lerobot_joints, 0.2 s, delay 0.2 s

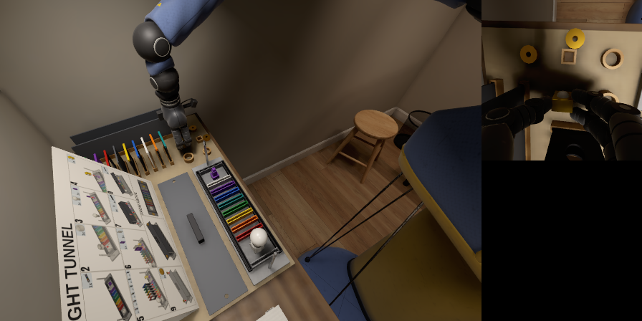R joints 95 62 -119 102 -67 -9 17, 694 -520 56, 5 -9 -99, -37 92 -10, 26, tips 0 -25 176, 15 24 178, -15 24 178. Torso joints 835. Base. Camera 549 94 663, -9 -62 -78, -99 13 1
{"j1.pos": 94.7, "j2.pos": 61.8, "j3.pos": -118.8, "j4.pos": 102.2, "j5.pos": -66.8, "j6.pos": -9.0, "j7.pos": 17.5, "grip.pos": 17, "thumb_x.pos": 0.0, "thumb_y.pos": -24.5, "thumb_z.pos": 176.2, "index_x.pos": 15.2, "index_y.pos": 23.5, "index_z.pos": 178.1, "middle_x.pos": -15.2, "middle_y.pos": 24.0, "middle_z.pos": 178.0, "t1.pos": 835.4, "forward.pos": 0.0, "left.pos": 0.0, "turn_left.pos": 0.0}

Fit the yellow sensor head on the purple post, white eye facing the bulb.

{"j1.pos": 101.8, "j2.pos": 62.9, "j3.pos": -117.6, "j4.pos": 106.5, "j5.pos": -74.8, "j6.pos": -5.9, "j7.pos": 22.6, "grip.pos": 7, "thumb_x.pos": 0.0, "thumb_y.pos": -14.1, "thumb_z.pos": 172.9, "index_x.pos": 15.2, "index_y.pos": 14.6, "index_z.pos": 175.3, "middle_x.pos": -15.2, "middle_y.pos": 16.1, "middle_z.pos": 175.8, "t1.pos": 832.4, "forward.pos": 0.1, "left.pos": 0.0, "turn_left.pos": 0.0}
